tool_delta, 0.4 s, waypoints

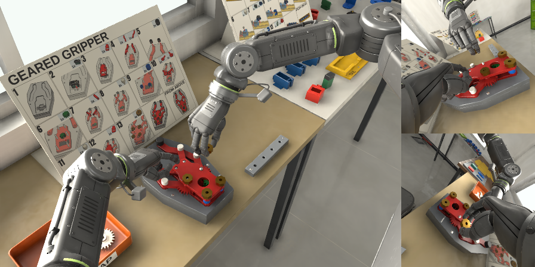R 26 596 530, -2 100 -3, -66 -4 -75, 18, tips 12 24 104, 20 54 105, 5 55 105, -8 35 51, -18 34 47. L -75 635 470, 32 94 8, -40 21 -89, 0, tips 28 -65 79, 24 -92 102, 5 -34 54, -8 -31 49, -19 -31 46. Base. Camera 701, 1 72 69, 100 -1 0

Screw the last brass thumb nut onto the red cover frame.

R506533511498502445485t500504499i500498500m500498499r500500500l500500500 L500500500t500499501i500500500m500500500r500500500l500500500 B500500500
